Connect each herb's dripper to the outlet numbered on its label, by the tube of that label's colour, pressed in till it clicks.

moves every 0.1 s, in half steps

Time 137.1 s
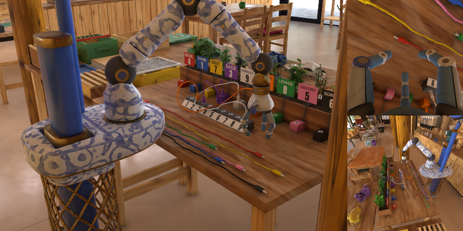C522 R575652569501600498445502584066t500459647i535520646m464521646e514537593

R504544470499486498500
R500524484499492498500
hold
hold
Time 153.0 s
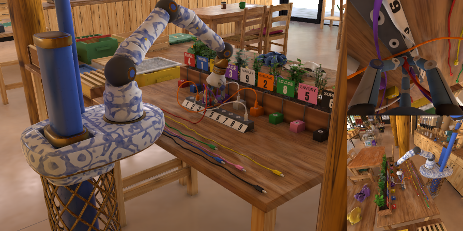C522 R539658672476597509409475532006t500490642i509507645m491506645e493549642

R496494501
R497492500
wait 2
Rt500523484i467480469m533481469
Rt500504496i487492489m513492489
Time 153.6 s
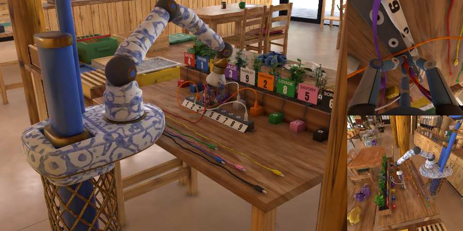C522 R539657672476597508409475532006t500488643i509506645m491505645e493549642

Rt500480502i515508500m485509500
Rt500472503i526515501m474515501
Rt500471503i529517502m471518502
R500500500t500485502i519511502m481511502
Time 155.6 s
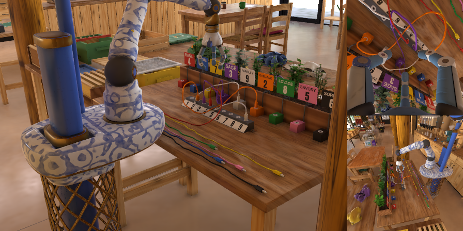C522 R540613672501600500430501571065t500459646i535520646m465520646e469529636

R433494526498570501500e445496510
R436502523498570501500e448500510
R437506522498568501500e449504512
R439510521498568501500e451506510
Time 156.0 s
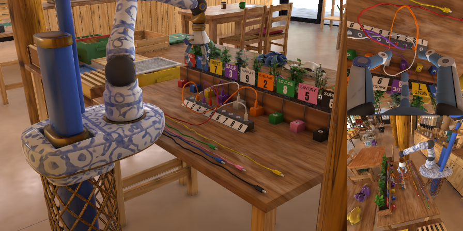C522 R526613677501600499473501596065t500459646i535521646m465520646e458529638

R439510524500570500500e451506510
R439508524500570500500e450508509
R439508521498568501500e451512510
R439508521500568503500e451514510
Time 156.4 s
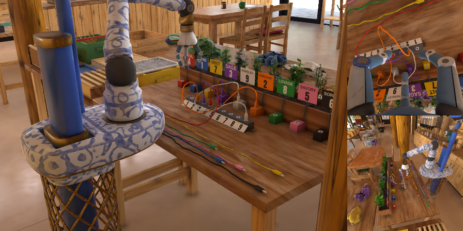C522 R513615682500600498523501597065t500459646i535521646m465520646e447531640

R439508521501570502500e450516509
R439510521500570500500
R437510522498570501500
R440508522498568501500
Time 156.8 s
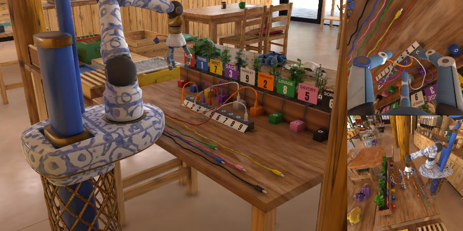C522 R500617687499600499568502573065t500459646i535521646m465520646e436534641

R440508522500568503500e451522508
R439508521501568502500e450524506
R437510522500570500500e450524503
R439508521500570500500e453526501
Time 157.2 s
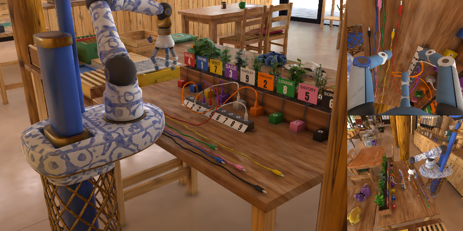C522 R487619692498600499595502531065t500459646i535521646m465520646e425539642

R440510522501568502500e455526499
R439514521501568502500e455528499
R439524521500570503500e454534502
R437542522500570503500
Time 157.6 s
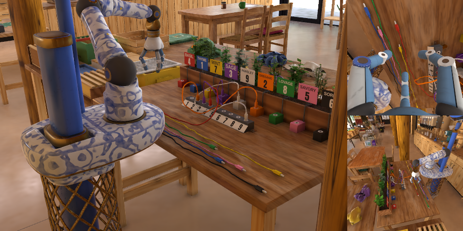C522 R474622697497600500598503481065t500459646i535521646m465520646e415546643

R443568520501564502500
R449598517501558502500e459562514
R459612514501548502500e465568517
R468608512500536500500
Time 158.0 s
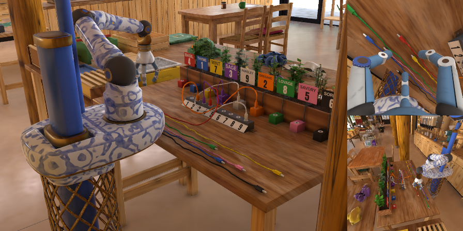C522 R463641701497600501581503442065t500459646i535521646m465520646e407558645

R477590507500526500500
R483568504503520500500
R490542503503514500500
R496518501
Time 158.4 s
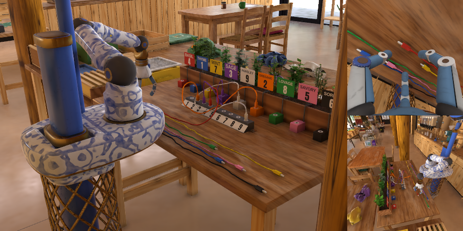C522 R459656702498600502571503430065t500459646i535521646m465520646e405566647

hold
hold
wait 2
Rt500510500i492495500m509495500
Ri488493501m512493501
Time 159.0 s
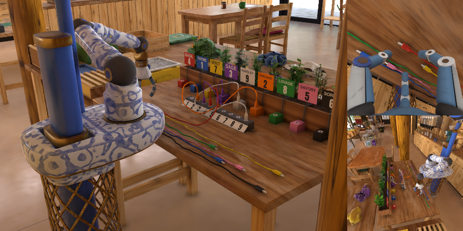C522 R459656702497600503571504430062t500461647i534520646m466519646e405566647

Ri488493501m512493501
Ri488492500m513493500
Rt500501500i491494499
hold
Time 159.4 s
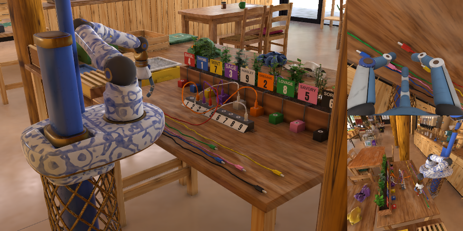C522 R459656702497600503571504430036t500469646i521512647m479512647e405566647

hold
hold
hold
R504514505500502500500e501518507
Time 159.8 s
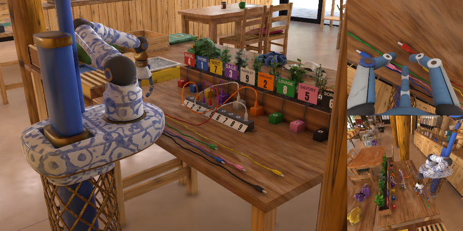C522 R459657703497600503571504430030t500469646i517509646m483510647e405566647

R508528512500506500500
R510536515500508500500
R510536512500508500500
R508530506
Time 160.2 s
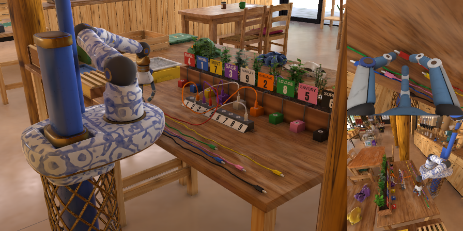C522 R461664705498600502567503426030t500470646i517509646m483510647e407572651

R504520502
R500514500
R499512498
R500512500
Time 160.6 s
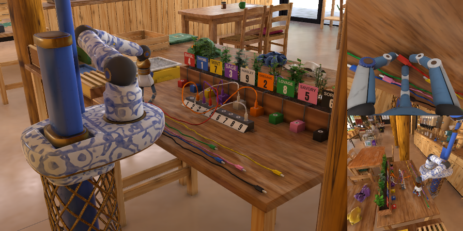C522 R461667705498600502567503426030t500469646i517509646m483510647e407573652

R500510500t500501500
hold
Rt500501501
hold
Rt500501502
Rt500500501i497498500m503498500
hold
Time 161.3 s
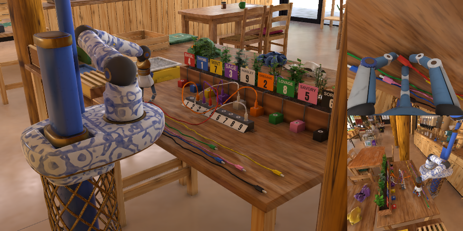C522 R461667706497600503567504426028t500471647i516509646m484509647e407573652

Ri497498500
Rt500499499i497498500m503498500
Ri497499500
R502506499t500499498i496499500
hold
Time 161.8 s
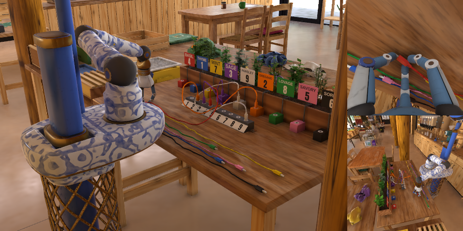C522 R461668705497600503567504426024t500469646i513507647m487507647e407574652

Ri496500500m503500500
Rt500502501i495500499m504500499
Rt500503502m505500499
Rm506501498
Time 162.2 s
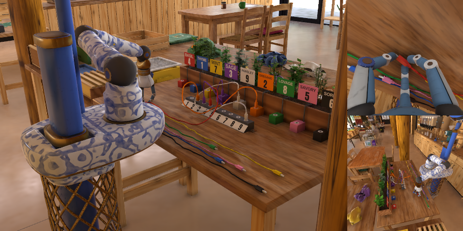C522 R461668705498600503567504426023t500470646i512507647m487507647e407574652

hold
Rt500499500m501499499
R502506499501500502500
R503504497509500511500m501497498
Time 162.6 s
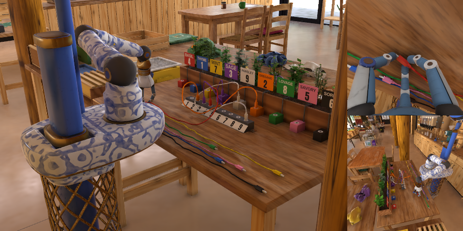C522 R461668705496600505567506426023t500469646i512507647m487507647e407573652

R503502495520500520500e521476506
R505500493525500523500t500501500m504498498
R503500495527500525500t500501500i498500500m505500499
R503500495528500526500m507501499
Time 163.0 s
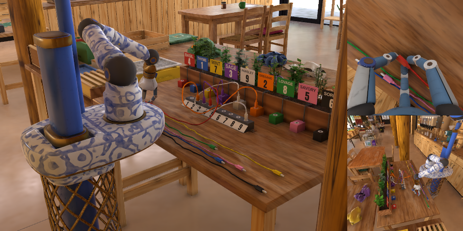C522 R461667705482596520565527429022t500470647i511507647m487505646e413567653

R505498496528500526500m507503499
R505498496528500526500e547490518
R505498496528500526500
R506498495528500526500i497500499
